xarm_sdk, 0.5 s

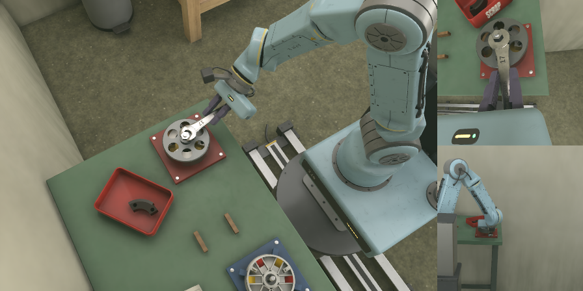R 389 -259 898, 79 9 -61, 11 -99 0, 18. Camera 590 115 1692, -20 -34 -92, -86 51 1
arm.set_servo_cartesian([388.8, -259.1, 897.7, 180.0, -52.2, 6.3])
arm.set_gripper_position(209)

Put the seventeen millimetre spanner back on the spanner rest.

arm.set_servo_cartesian([375.4, -264.6, 898.5, 180.0, -52.2, 6.4])
arm.set_gripper_position(0)
